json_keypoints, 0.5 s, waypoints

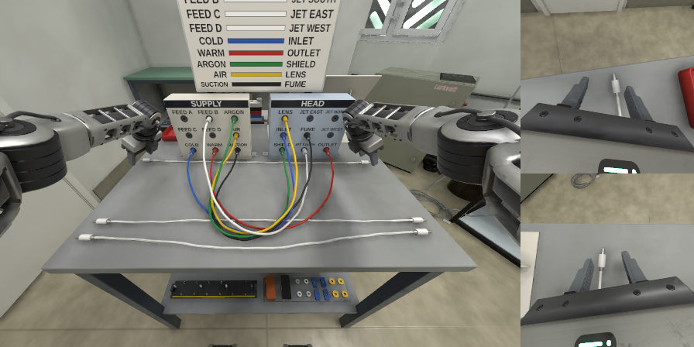R 645 -392 43, 14 -55 -82, -97 -26 1, 51. L 651 436 44, 20 53 -82, 93 -36 0, 65. Base. Head 0 40. Camera 125 0 405, 76 0 -65, 0 -100 0
{"right": {"points": [628.0, -325.5, 141.2, 679.4, -382.7, 42.5, 610.8, -401.2, 43.1]}, "left": {"points": [626.5, 371.8, 142.6, 690.4, 420.5, 43.8, 610.9, 450.8, 43.9]}, "base": [0.0, 0.0, 0.000], "head": [0.001, 0.701]}

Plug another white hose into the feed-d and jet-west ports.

{"right": {"points": [632.6, -325.5, 114.2, 684.2, -382.9, 15.7, 615.4, -401.0, 15.9]}, "left": {"points": [631.3, 369.7, 114.0, 695.9, 418.7, 15.9, 616.4, 448.8, 15.4]}, "base": [-0.1, 0.0, 0.000]}
